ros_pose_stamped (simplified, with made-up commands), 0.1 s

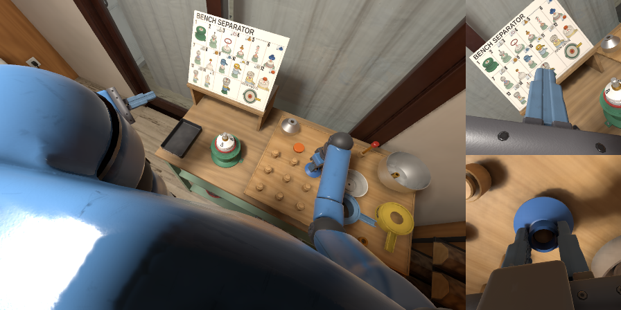R 548 -164 64, -1 -1 -100, 70 -72 0, 33. L 323 410 453, 92 -33 -21, -39 -63 -67, 0. Base. Camera 86 28 852, 40 20 -90, 45 -89 0
right_pose: {position: {x: 0.5483, y: -0.1636, z: 0.0641}, orientation: {x: 0.926, y: 0.377, z: -0.004, w: 0.001}}
right_gripper: {position: 0.0329}
left_pose: {position: {x: 0.3229, y: 0.4103, z: 0.4530}, orientation: {x: -0.662, y: 0.411, z: -0.613, w: 0.129}}
left_gripper: {position: 0.0000}
base: {forward: 0.0000, left: 0.0000, turn_left: 0.000}

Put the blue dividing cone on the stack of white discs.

right_pose: {position: {x: 0.5484, y: -0.1635, z: 0.0678}, orientation: {x: 0.926, y: 0.378, z: -0.003, w: 0.001}}
right_gripper: {position: 0.0302}
left_pose: {position: {x: 0.3229, y: 0.4104, z: 0.4530}, orientation: {x: -0.662, y: 0.411, z: -0.613, w: 0.129}}
left_gripper: {position: 0.0002}
base: {forward: 0.0000, left: 0.0001, turn_left: 0.000}
